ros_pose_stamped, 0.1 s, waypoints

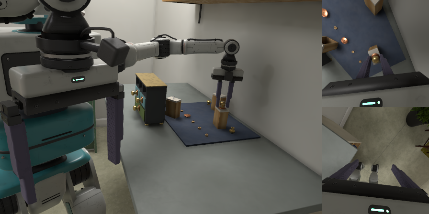R 430 -96 260, 0 0 -100, 0 -100 0, 128. L 217 730 119, 1 0 -100, 76 65 0, 34. Base. Camera 735 -245 497, -63 69 -36, 72 69 6
right_pose: {position: {x: 0.4296, y: -0.0963, z: 0.2604}, orientation: {x: -1.000, y: 0.000, z: -0.001, w: 0.001}}
right_gripper: {position: 0.1280}
left_pose: {position: {x: 0.2171, y: 0.7301, z: 0.1192}, orientation: {x: 0.420, y: 0.908, z: 0.001, w: 0.003}}
left_gripper: {position: 0.0336}
base: {forward: 0.0000, left: 0.0000, turn_left: 0.000}

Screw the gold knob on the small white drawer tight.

right_pose: {position: {x: 0.4287, y: -0.0967, z: 0.2607}, orientation: {x: -1.000, y: 0.000, z: -0.001, w: 0.001}}
left_pose: {position: {x: 0.2168, y: 0.7300, z: 0.1187}, orientation: {x: 0.196, y: 0.981, z: -0.002, w: 0.002}}
base: {forward: -0.0003, left: -0.0001, turn_left: 0.000}
